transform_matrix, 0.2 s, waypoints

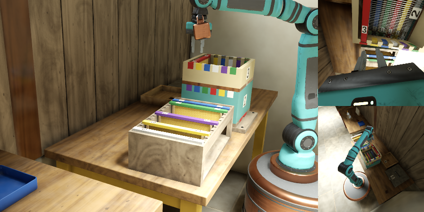R 627 149 356, 0 0 -100, -100 1 0, 27. Camera 673 1708 609, 7 -94 -32, -100 -9 3
matrix: -0.005 -1.000 0.002 0.627 -1.000 0.005 -0.005 0.149 0.005 -0.002 -1.000 0.356; gripper: 0.027

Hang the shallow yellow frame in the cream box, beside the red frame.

matrix: 0.186 -0.983 0.004 0.640 -0.983 -0.186 0.004 0.216 -0.003 -0.004 -1.000 0.338
